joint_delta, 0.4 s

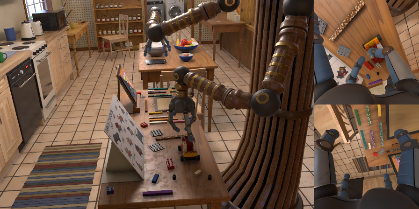R joints 29 66 79 95 -67 -102 -130, 259 -852 1074, 0 0 -100, 98 18 0, 195, tips 0 -110 179, 109 0 179, 0 109 179, -109 0 179. L joints 36 43 -96 109 43 -99 60, 512 2 885, 0 0 -100, -98 19 0, 22, tips 0 21 179, 145 0 158, 0 -21 179, -137 0 165. Torso joints 482. Base. Camera 1150 1199 1598, -36 -85 -39, -91 41 -4

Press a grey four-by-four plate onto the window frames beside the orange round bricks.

Rt500500500i500500500m500500500r500500500 L500500500500500500500610t500567507i472500518m500433507r515500509 B500500500
